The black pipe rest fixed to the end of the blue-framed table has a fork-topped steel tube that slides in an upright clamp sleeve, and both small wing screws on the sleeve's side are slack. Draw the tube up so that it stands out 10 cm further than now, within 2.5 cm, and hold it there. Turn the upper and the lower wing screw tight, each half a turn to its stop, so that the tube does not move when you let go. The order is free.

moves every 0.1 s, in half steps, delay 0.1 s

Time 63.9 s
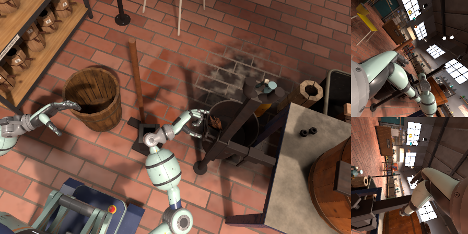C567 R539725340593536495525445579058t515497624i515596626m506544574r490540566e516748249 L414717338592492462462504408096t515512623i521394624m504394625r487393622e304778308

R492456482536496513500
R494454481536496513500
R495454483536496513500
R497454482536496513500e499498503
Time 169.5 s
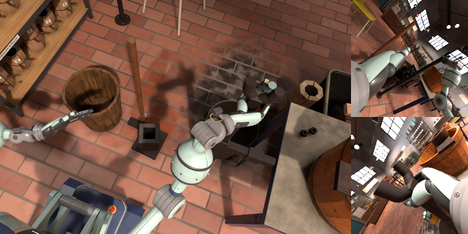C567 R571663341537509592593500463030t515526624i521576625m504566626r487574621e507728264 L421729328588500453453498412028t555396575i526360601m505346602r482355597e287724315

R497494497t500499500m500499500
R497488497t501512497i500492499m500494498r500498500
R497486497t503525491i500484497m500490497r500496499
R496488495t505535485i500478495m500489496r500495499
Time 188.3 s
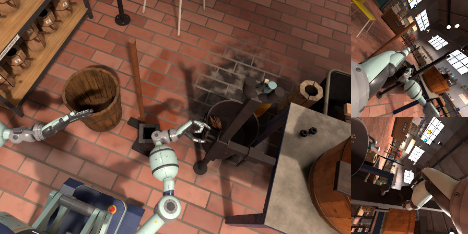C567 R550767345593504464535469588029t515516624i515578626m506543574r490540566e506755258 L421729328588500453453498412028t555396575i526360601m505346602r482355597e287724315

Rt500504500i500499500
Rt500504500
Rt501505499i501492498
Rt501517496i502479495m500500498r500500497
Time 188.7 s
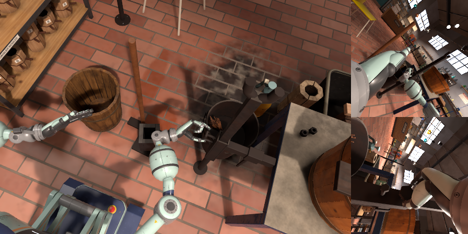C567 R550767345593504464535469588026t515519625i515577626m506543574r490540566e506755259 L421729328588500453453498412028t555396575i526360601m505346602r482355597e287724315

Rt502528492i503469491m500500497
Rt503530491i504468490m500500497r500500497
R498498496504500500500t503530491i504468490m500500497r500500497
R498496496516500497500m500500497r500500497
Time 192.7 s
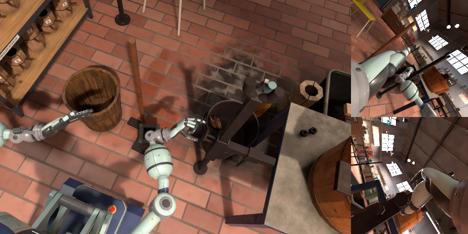C567 R542764348596517479526422557057t515498624i515596625m506544574r490540566e502759261 L421729328588500453453498412028t555396575i526360601m505346602r482355597e287724315

R470444511531490517500
R473440507531490517500
R476438504531490517500e498480512
R478434500531490517500
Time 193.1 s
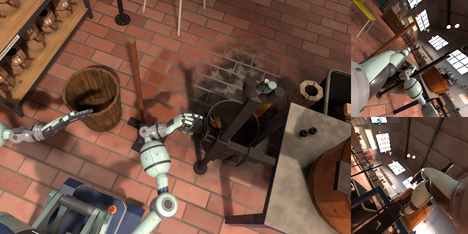C567 R536753351594533492533415542057t515498624i515596625m506544574r490540566e503756262 L421729328588500453453498412028t555396575i526360601m505346602r482355597e287724315

R480432498533492516500
R483432496533492516500
R486430493532492515500
R488428488532492515500
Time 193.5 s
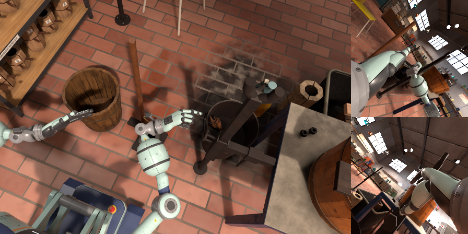C567 R532740351589545507542413524057t515498624i515596625m506544574r490540566e505752261 L421729328588500453453498412028t555396575i526360601m505346602r482355597e287724315

R491426484532492515500e504484500
R495428483534492514500e505480502
R498426479534492514500
R499428477532492515500
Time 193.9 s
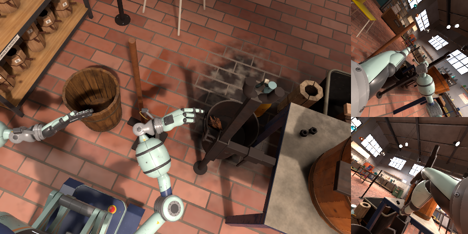C567 R531726349583551524551414507057t515498624i515596625m506544574r490540566e507748260 L421729328588500453453498412028t555396575i526360601m505346602r482355597e287724315

R502426473534494514500
R504426472534494514500
R506428469534494514500e507482497
R509430466534494514500
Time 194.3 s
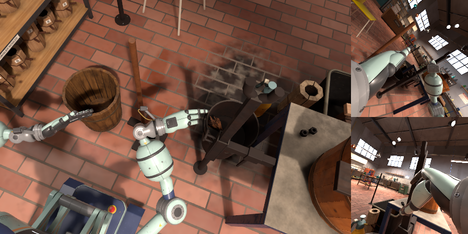C567 R531711344575552541560421490057t515498624i515596625m506544574r490540566e510745258 L421729328588500453453498412028t555396575i526360601m505346602r482355597e287724315

R515432463534494514500
R515432463534494514500
R518434460534494514500
R520436459534494514500
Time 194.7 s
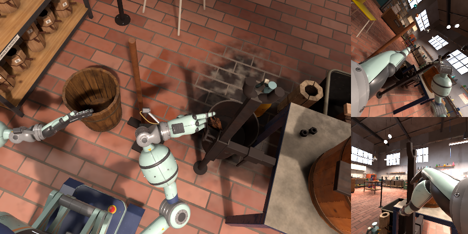C567 R534697337568547556569432475057t515498624i515596625m506544574r490540566e513742256 L421729328588500453453498412028t555396575i526360601m505346602r482355597e287724315

R523440458534496514500
R526444459534496514500e509492490
R530446459534494514500
R532448458534494514500
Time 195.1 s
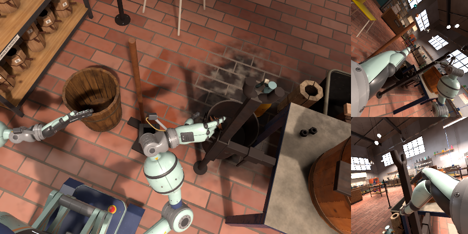C567 R539684330560539570577447463057t515498624i515596625m506544574r490540566e515740253 L421729328588500453453498412028t555396575i526360601m505346602r482355597e287724315

R533452460534494514500
R536456463532494515500
R542462467533492516500
R544466470531492517500
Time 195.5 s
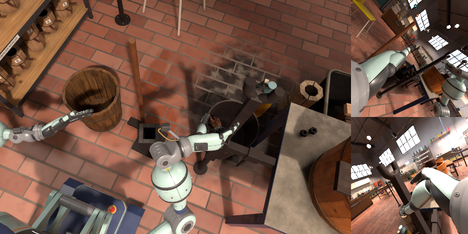C567 R546674323553528580584466457057t515498624i515596625m506544574r490540566e517739251 L421729328588500453453498412028t555396575i526360601m505346602r482355597e287724315

R546472476531492517500e504500494
R546476480532490519500
R545482488528490519500
R539490494522490517500
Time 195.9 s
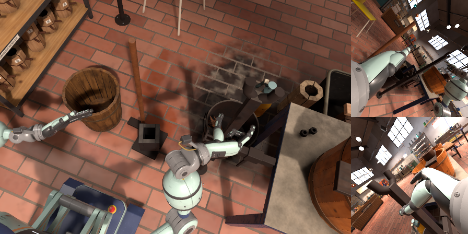C567 R556668319543515589590488458057t515498624i515596625m506544574r490540566e518738248 L421729328588500453453498412028t555396575i526360601m505346602r482355597e287724315

R530494498518492512500
R521496498513494510500
R510496498
R502496499503500501500
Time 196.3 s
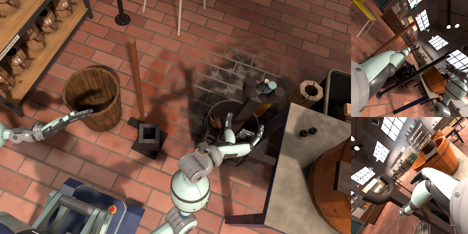C567 R561667319537509592593500463057t515498624i515596625m506544574r490540566e518739249 L421729328588500453453498412028t555396575i526360601m505346602r482355597e287724315

hold
hold
hold
Rt500499500i501502500m500500504r500499501
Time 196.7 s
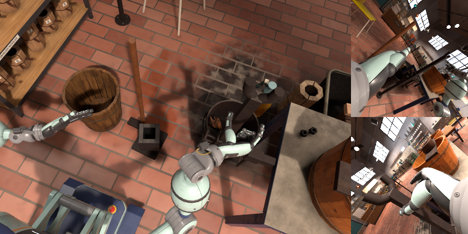C567 R562667319537509592593500462057t515498624i515596625m506544574r490540566e518739249 L421729328588500453453498412028t555396575i526360601m505346602r482355597e287724315

Rt500496500i503505500m499505523r500498513
Rt500493499i505507499m498528544r499507537
Rt500492499i505507499m498551545r498544553
Rt500494499m498552528r498561542
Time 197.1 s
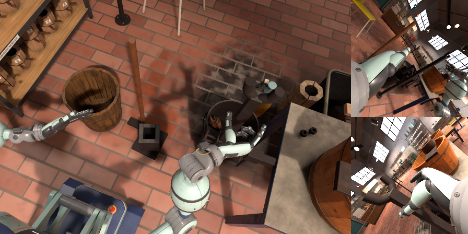C567 R562667319537509592593500462071t515493624i519602625m504556609r489540592e518739249 L421729328588500453453498412028t555396575i526360601m505346602r482355597e287724315

Rm500533509r499553519
Rm500519500r500531501
Rr500514498
R500498500t500501501i500498501m500499499r500501499
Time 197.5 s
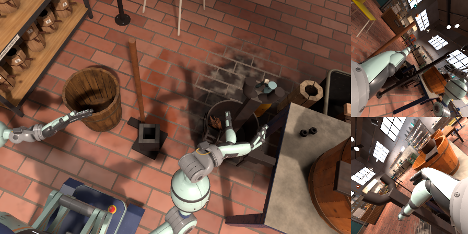C567 R562667319537509592593500462096t515488623i521606624m504603626r488602623e518739249 L421729328588500453453498412028t555396575i526360601m505346602r482355597e287724315

R506498515t500504501i500495501m500496499r500497499
R513498531
R518498547t500507501i500495500m500495500r500496500
R521496554i500495500m500494500r500495500
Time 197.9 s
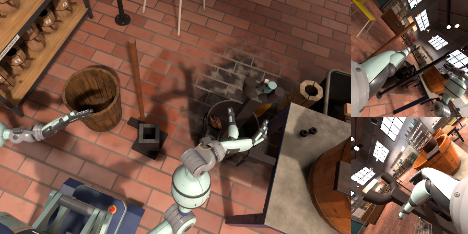C567 R564667324537509592593500462094t515491624i521601625m504601625r488601621e517738251 L421729328588500453453498412028t555396575i526360601m505346602r482355597e287724315

R522494552i500495500r500495500
R521494550i500494500m500495500r500495500e484472524
R518496542i500495500m500495500r500495500e485474521
R514494533i500495500m500495500r500495500
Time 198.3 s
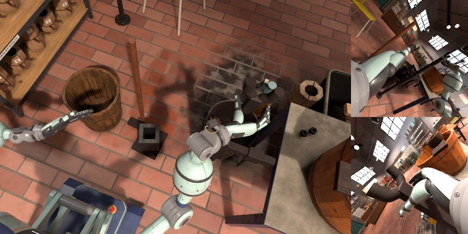C567 R568666335537509592593500462082t515497626i521594625m504594625r488595622e514733256 L421729328588500453453498412028t555396575i526360601m505346602r482355597e287723315

R508494525t500501499i500494500m500495500r500495500
R507494517t500504500i500494500m500495500r500495500
R504494509t500505500i500494500m500495500r500495500
R502494504t500505500i500494500m500495500r500495500
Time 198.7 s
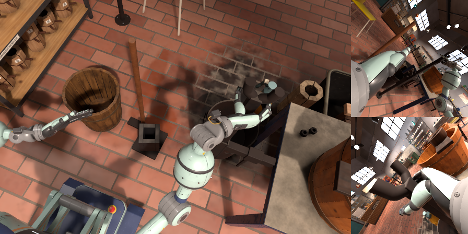C567 R570665341537509592593500462073t515499625i521587625m504587625r488588622e512729259 L421729328588500453453498412028t555396575i526360601m505346602r482355597e287723315

R500494500t500504500i500495500m500495500r500495500
Rt500504500i500495500m500495500r499495500
R498496496t500504500i500495500m500495500r499495500
Rt500504500i500495500m500495500r500495500
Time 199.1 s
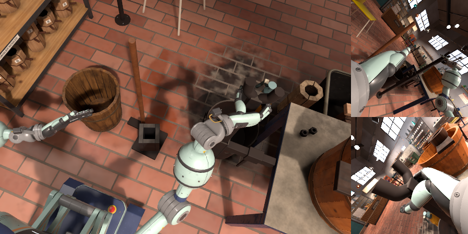C567 R571664342537509592593500462062t515504625i521580625m504581625r488582622e511727259 L421729328588500453453498412028t555396575i526360601m505346602r482355597e287723315

R498496496t500505500i500495500m500495500r500495500
R498496496t500505500i500495500m500495500r500495500
R498496496t500505500i500495500m500495500r500495500
R498496496t500505500i500495500m500495500r500495500
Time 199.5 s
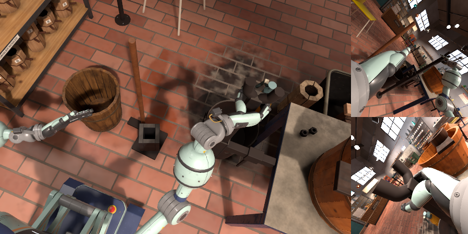C567 R571664341538509592593500462050t515510625i521574625m504575625r487576622e511727259 L421729328588500453453498412028t555396575i526360601m505346602r482355597e287723315

R498494496t500505500i500501500m500495500r500495500
Rt500505500m500495500r500499500
R497494497t500506500m500495500r500501500
R497494497t500506500m500495500
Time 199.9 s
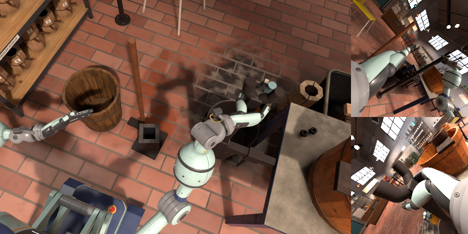C567 R571663341537509592593500462041t515515625i520574625m504569625r487573622e511727259 L421729328588500453453498412028t555396575i526360601m505346602r482355597e287723315

Rt500506500m500498500
R497496497t500505500m500501500
Rt500505500i501500500
Rt500505500
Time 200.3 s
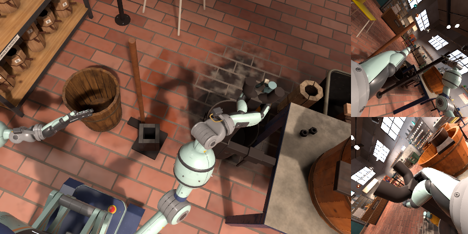C567 R571663341537508592593500462035t515522625i520575625m504568625r487574622e511726260 L421729328588500453453498412028t555396575i526360601m505346602r482355597e287723315

Rt500505500
R497496497500500500500t500505500
Rt500502500
R498486496t501513497i500492499m500496499r500497499
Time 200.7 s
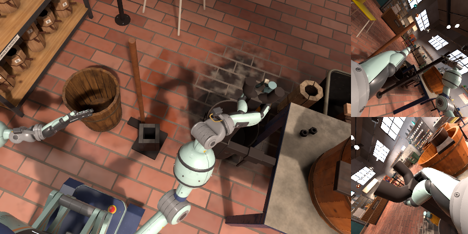C567 R571663342537508592593500462031t515527625i521576625m504569625r487575622e511726260 L421729328588500453453498412028t555396575i526360601m505346602r482355597e287723315

R498476496t503526491i500484497m500492497r501495499
R496476495t505536484i500478494m501489496r501494499
Ri501480495
Ri501482496r500495499
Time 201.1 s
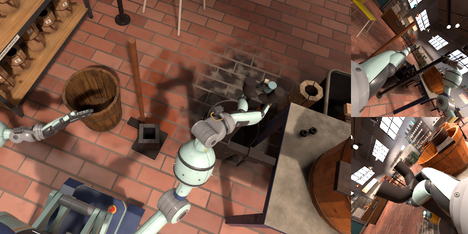C567 R571662342537509592593501462021t512531623i519571623m504563624r488572621e510725260 L422729328588500453453498412028t555396575i526360601m505346602r482355597e287723315

Rt506531486i501484497m500495498
hold
R495474489
R495470489
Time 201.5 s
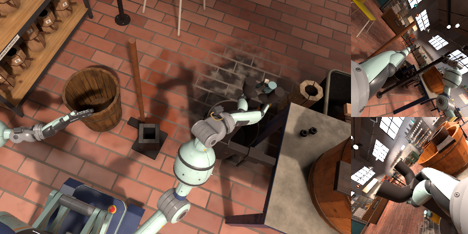C567 R571662343537508593593502463019t512532622i519570623m505562623r488571621e510725260 L422729328588500453453498412028t555396575i526360601m505346602r482355597e287723315

hold
R495470489
hold
hold
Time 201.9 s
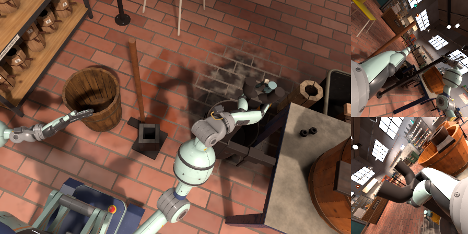C567 R571662343537508592593502463018t511532622i518570623m504561623r488571621e510724261 L422729328588500453453498412028t555396575i526360601m505346602r482355597e287723315

hold
R495468489
R495466489
R495466489
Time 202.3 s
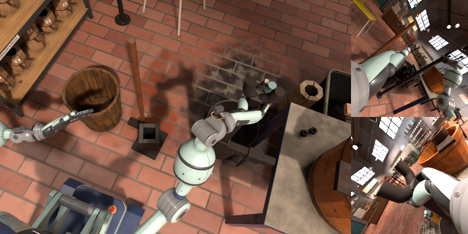C567 R571661343537508592593502463018t511532622i518570623m504561623r488571621e510724261 L422729328588500453453498412028t555396575i526360601m505346602r482355597e287723315

hold
hold
R495464487
hold
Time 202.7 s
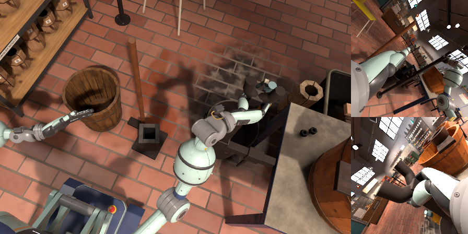C567 R571661343537508592593502462018t511532622i518570623m504561623r488571621e510724261 L422729328588500453453498412028t555396575i526360601m505346602r482355597e287723315

hold
hold
R495468487
R495464487
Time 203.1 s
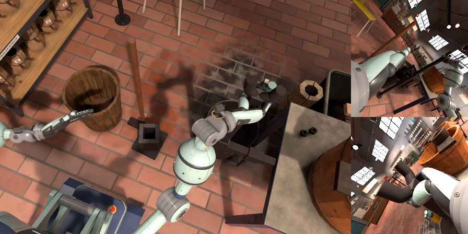C567 R571660343537508592593502463018t511532622i518570623m504561623r488571621e510723261 L422729328588500453453498412028t555396575i526360601m505346602r482355597e287723315

R495462487
R495462487
R495462487
R495462487
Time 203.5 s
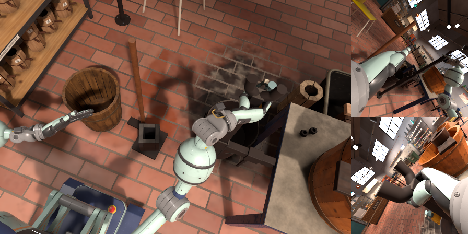C567 R571658343537508592593502462018t511532622i518570623m504561623r488571621e509721261 L422729328588500453453498412028t555396575i526360601m505346602r482355597e287723315

R495464487
R495466487
R495468487
hold
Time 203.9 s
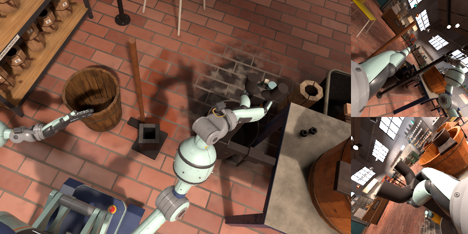C567 R571657343537508592593502462018t511532622i518570623m504561623r488571621e509720261 L422729328588500453453498412028t555396575i526360601m505346602r482355597e287723315

hold
hold
R495470487
R495468487
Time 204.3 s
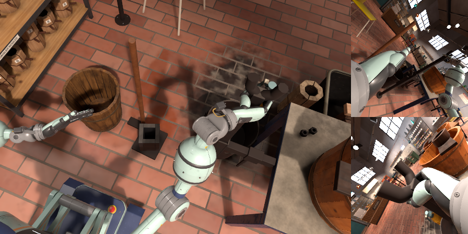C567 R571656343537508592593502462018t511532622i518570623m504561623r488571621e509719261 L422729328588500453453498412028t555396575i526360601m505346602r482355597e287723315

R495466487
R495466489
hold
hold
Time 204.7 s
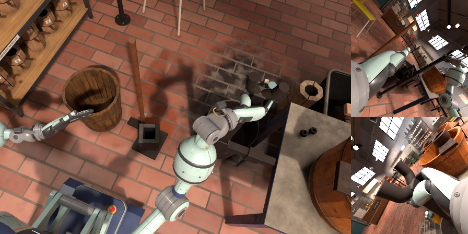C567 R571655343537508592593502462018t511532622i518570623m504561623r488571621e508718262 L422729328588500453453498412028t555396575i526360601m505346602r482355597e287723315

hold
R495476487
R495480487
R495484487
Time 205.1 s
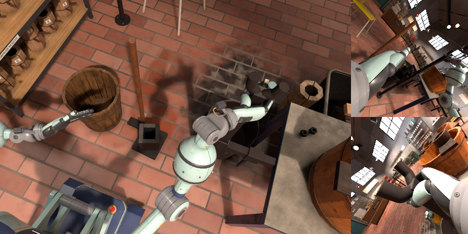C567 R571655342537508592593502462018t511532622i518570623m504561623r488571621e508718262 L422729328588500453453498412028t555396575i526360601m505346602r482355597e287723315

R495488489
R495488489
R495486487
R495486487
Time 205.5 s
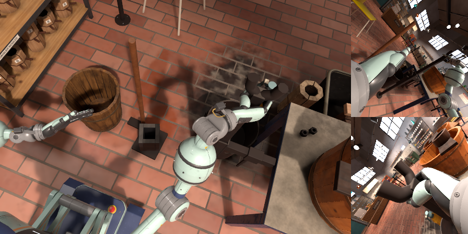C567 R571657343537508593593502463018t512532622i518570623m504561623r488571621e509720261 L422729328588500453453498412028t555396575i526360601m505346602r482355597e287723315

R495486487
hold
hold
hold
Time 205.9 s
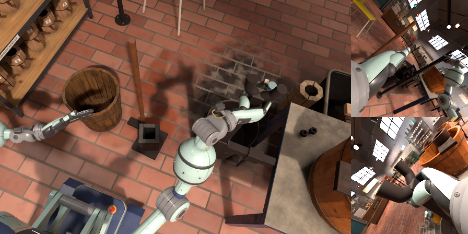C567 R571658343537508593593502463018t512532622i518570623m504561623r488571621e509721261 L422729328588500453453498412028t555396575i526360601m505346602r482355597e287723315

R496482486
R496488486
R496494486
R496494486
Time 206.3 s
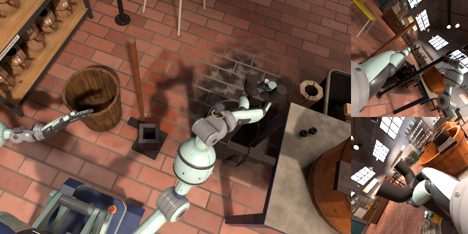C567 R571659343537508593593502463018t512532622i518569623m504561623r488571621e509722261 L422729328588500453453498412028t555396575i526360601m505346602r482355597e287723315

R496492486
R496492486
R496492486
R496490486
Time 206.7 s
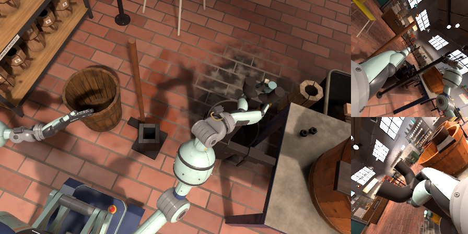C567 R571662343537508593593502463018t512532622i518569623m505561623r488571621e510725261 L422729328588500453453498412028t555396575i526360601m505346602r482355597e287723315

R496490486
R496490486
R496490486
hold
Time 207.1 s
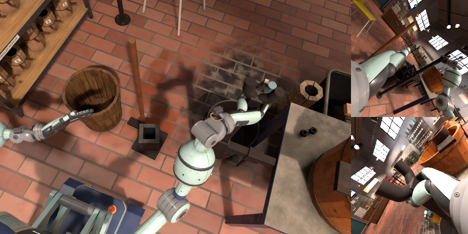C567 R571663343536508593593501463017t514533622i519569623m505561623r488571621e510726261 L422729328588500453453498412028t555396575i526360601m505346602r482355597e287723315

hold
R496498486t502515495i501493499m500498499r500498500
R496500486t499500500i500501500m500499500r500499500
R498504486t499499500m500501500r500501500e501506497
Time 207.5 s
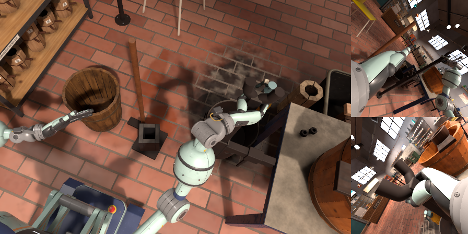C567 R570663343536508593593501464017t516533622i519568623m505562623r488571621e510726260 L422729328588500453453498412028t555396575i526360601m505346602r482355597e287723315

R497508484i500501500e502508499
R494510481t499500499i500501500m500501499r500501500e503514497
R492510475t499500499r500501499
R486510456t499497499i499504500m500502498r500503499
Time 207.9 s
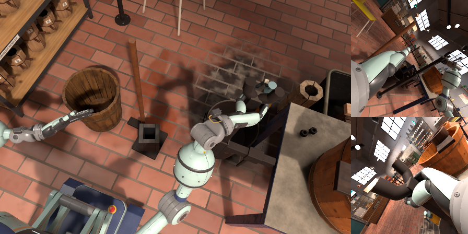C567 R570665342537508593593500463026t515529623i519572623m505567625r488575622e511728259 L422729328588500453453498412028t555396575i526360601m505346602r482355597e287724315

R475506435t500489501i500511501m499508499r500507499
R467500416t500485501i501515501m499509497r500511500
R466502419t501481501i502517501m499514499r500512500
R470506430i502513501m500514500r500510500e516528471
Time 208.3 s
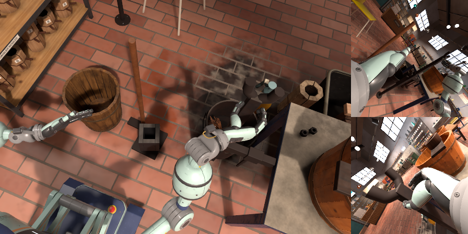C567 R565666329537508592593500463052t514516624i519586625m504579624r488584621e515735254 L421729328588500453453498412028t555396575i526360601m505346602r482355597e287724315

R475504441497500499500t501489500i501510500m500511501r500510500e515518474
R478502464494500496500t500492500i501508500m500508501r500509500
R478504490487500490500i500504500r500505500
R475508506480500483500i500501500r500501500
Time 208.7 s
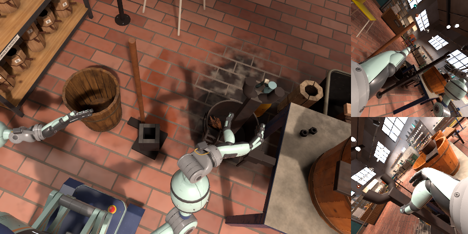C567 R560668319538510592593497462080t515501624i521599625m504593625r488596621e518739248 L421729328588500453453498412028t555396575i526360601m505346602r482355597e287724315

R470510511475502478500i500498500r500498500
R465510510473502477500i500497500
R463512511470502476500i500497500
R463514511470500476500
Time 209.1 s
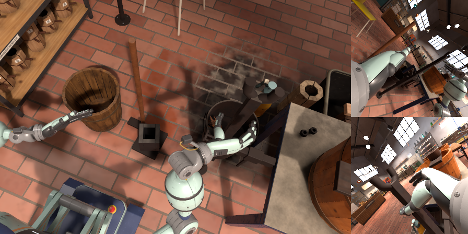C567 R554670322541520589590476463082t515499624i521597625m504595625r488595621e519740247 L421729328588500453453498412028t555396575i526360601m505346602r482355597e287724315

R466518512473500477500i500498500
R466520512473502477500e502504495
R467520514471502478500
R467520514469502478500
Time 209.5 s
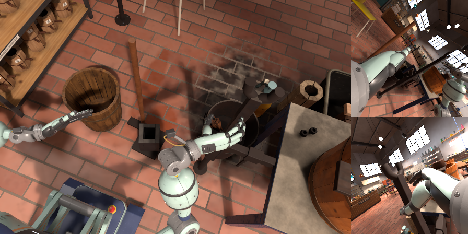C567 R547675324547530583583453469081t515499624i521595625m504595625r488595621e520740245 L421729328588500453453498412028t555396575i526360601m505346602r482355597e287724315

R467522514469500478500
R469526513469500478500
R471528514470500480500
R469528515470502480500
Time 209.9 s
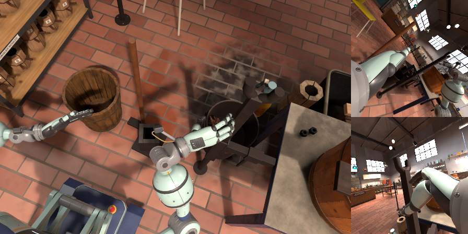C567 R541681327554539575574435481081t515499624i521595625m504595625r488595621e521740244 L421729328588500453453498412028t555396575i526360601m505346602r482355597e287724315

R470528517469502478500
R472530516469500478500
R474532515470500480500e499500503
R476534515468502481500
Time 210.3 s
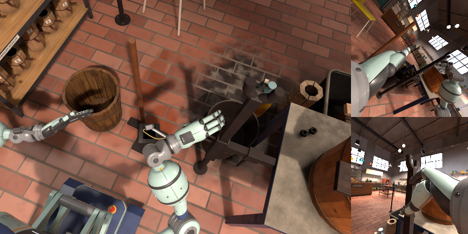C567 R535688331561545565562422496081t515499624i521595625m504595625r488595621e521740244 L421729328588500453453498412028t555396575i526360601m505346602r482355597e287723315

R477534516468502481500
R477538516468500481500
R478540516469500483500
R481540517469502483500
